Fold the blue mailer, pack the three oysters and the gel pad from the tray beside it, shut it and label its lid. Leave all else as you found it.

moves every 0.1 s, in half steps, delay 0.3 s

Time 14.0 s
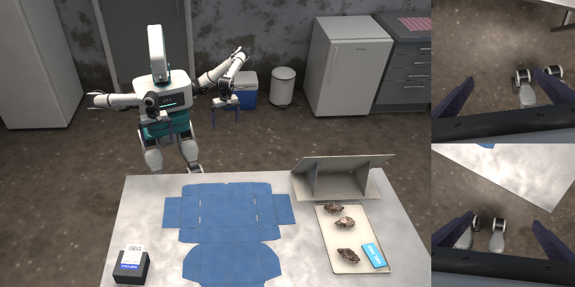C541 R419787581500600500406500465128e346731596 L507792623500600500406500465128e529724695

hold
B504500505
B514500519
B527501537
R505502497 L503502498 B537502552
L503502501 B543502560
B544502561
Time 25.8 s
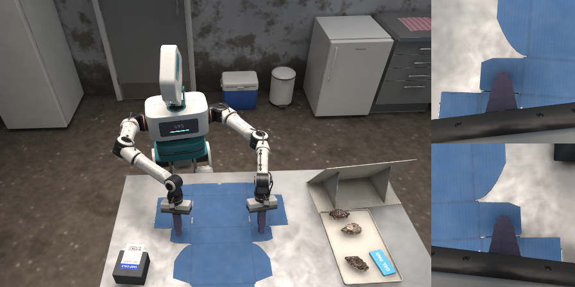C541 R449831470502595469402508517000e387753534 L543831473501595468403494477000e548776568

R457468498 L539466500
R442478501 L558480504
R434490499 L567490503
R436492498 L563492500
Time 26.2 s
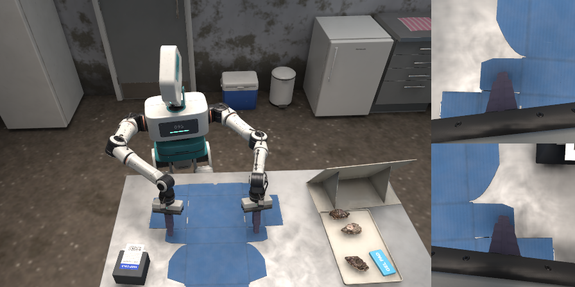C541 R441828470501595469402507517000e379751535 L541827472501595469403493477000e547774568

R461494500e471490508 L539494500
L513498501
R500500500
hold
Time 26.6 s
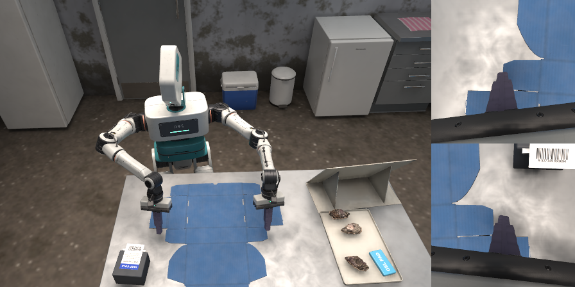C541 R427825469501595469402507517000e368749537 L555825473500595469403493477000e547772568

L505500504501496497524
L535488530504478485500e525486522
L568476560505458472531
L581470576506450467500
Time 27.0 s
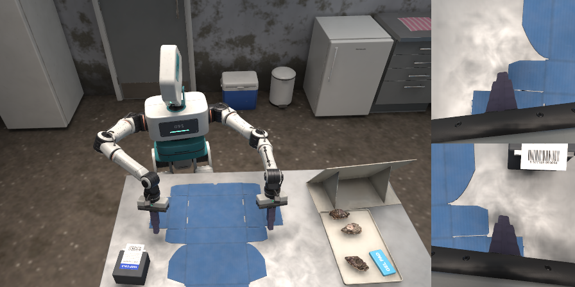C541 R427825469501595469402507517000e369748537 L556825473501595469403494476000e548772568

L579470577508448466539
L579470577508448466500
L579468580508448466509
L578468582508448466500e505482507
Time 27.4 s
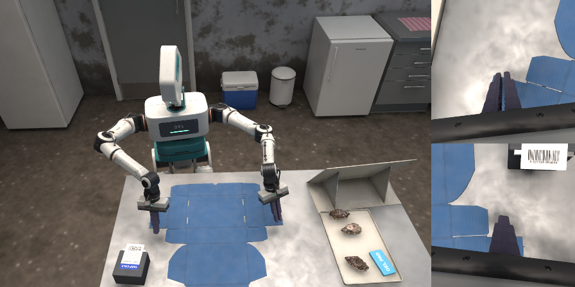C541 R427825470501595469402506517000e369749537 L572819488533592479418517445038e556768576

L575466582508448466503
L575464582508448466500
L573466581508448466500
L570466581508448466500
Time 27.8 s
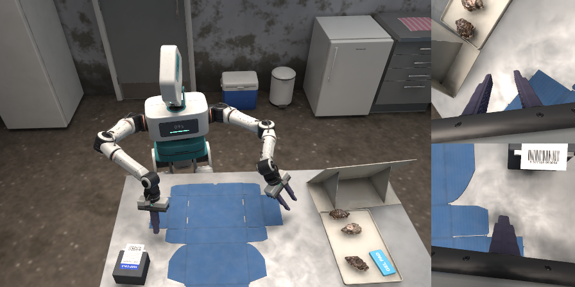C541 R427825469501595469402507517000e369748537 L586813504557582499447535423050e558765579

L566468579506450467500
L560482566506462474500
L552500552505476482500
L549518539502488492500e516508516
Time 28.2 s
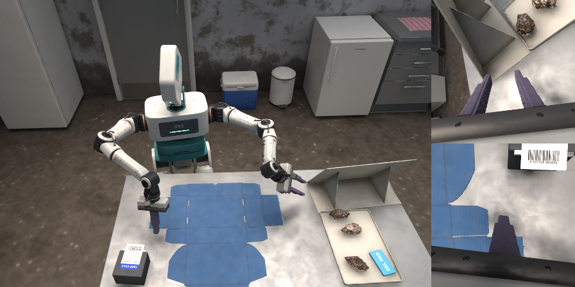C541 R427825470501595469402506517000e369748537 L602805522571565529491548413050e557765577

L549530532501496497500e521508520
L547534526
L542534522500500500460
L525520515500500500460
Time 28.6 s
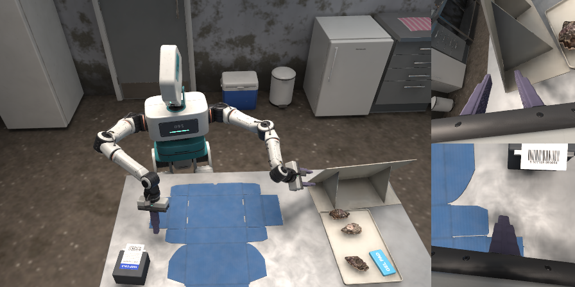C541 R427825470501595469402507517000e369748537 L615807533572556542511550414050e559767580

L508506504500502500460
hold
hold
L499500498500500500471
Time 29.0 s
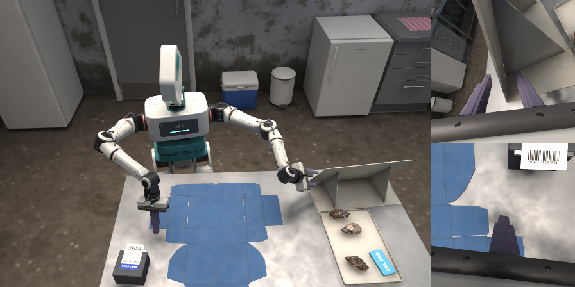C541 R427825469501595469402506517000e369748537 L621812536572556542511550414050e562769583

hold
hold
hold
hold
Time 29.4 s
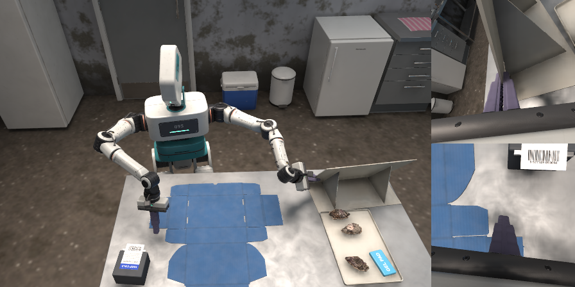C541 R427825470501595469402507517000e369748537 L621811536572555542511550414002e562769583

L488502511
L476502521498504501500
L473502528
L474502530500502500500
L473502528500502500500e518492529
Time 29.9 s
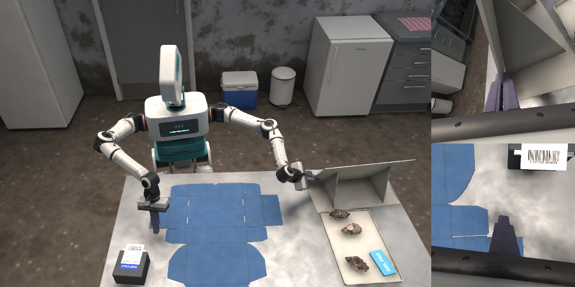C541 R427825469501595469402507517000e369748537 L618811538573556540509550414003e564769586

L475500527500502500500e513478530
L473500528500502500500e511474527
R500500500 L473500528500502500500e509472528
L473500528500504500500e507470524
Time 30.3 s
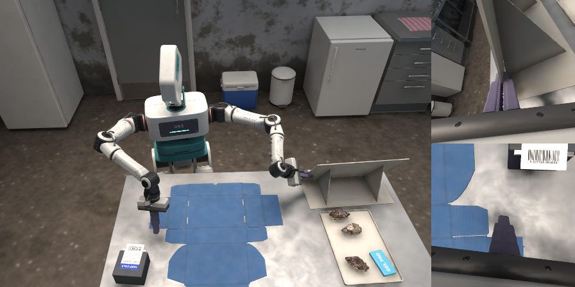C541 R427825470501595469402506517000e369748537 L612811544574556538507550414003e568767593

L475500527e505474521
L474500525500502500500e504478519
L475500524500502500500e504480519
L484500516e502490511
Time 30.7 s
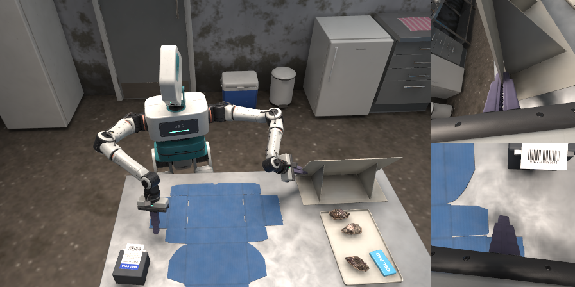C541 R427825470501595469402506517000e369748537 L606811551575556535504550413003e570761599

Le501496504
hold
L500500500499500498500
hold
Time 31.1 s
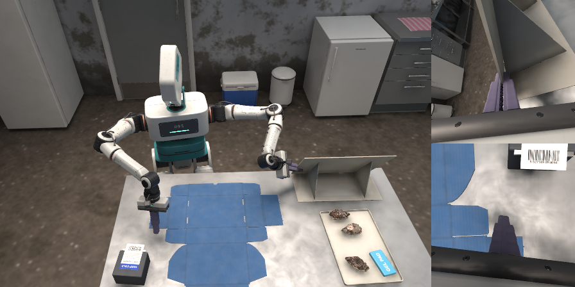C541 R427825470501595469402506517000e369748537 L603811553575556535502550413003e571758601

hold
L500500500499500498537
hold
hold
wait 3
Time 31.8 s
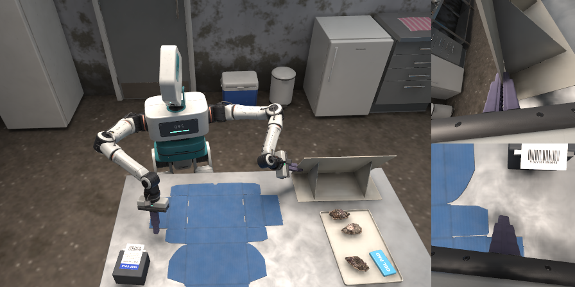C541 R427825470501595469402506517000e369748537 L603811553575556534503550413021e571758601

L496498498
L473480485e483468482
L446462474e465444463
L434454463500500500500e457444454
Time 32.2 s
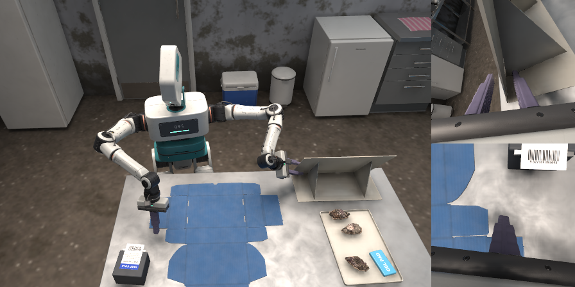C541 R427825470501595469402506517000e369748537 L603811553575556534503550413040e571758601

L437466454501504504480e456454457
L447492430498524518500e471474471
L456518407496542529473e488492486
L460534392495550535500e496504491
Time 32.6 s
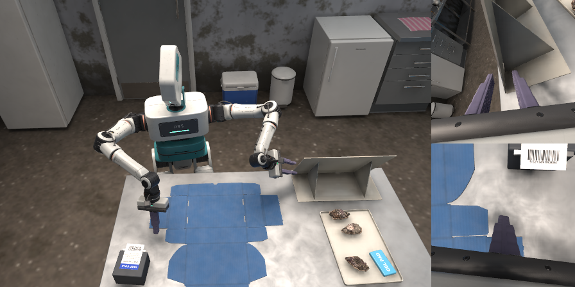C541 R427825470501595469402506517000e369748537 L590803545575557533501550413040e562747592

L458538386494552538469e497510488
L457538384494552538500e498516487
L455538385494552538492e498520482
L453538385493552536500e495526479
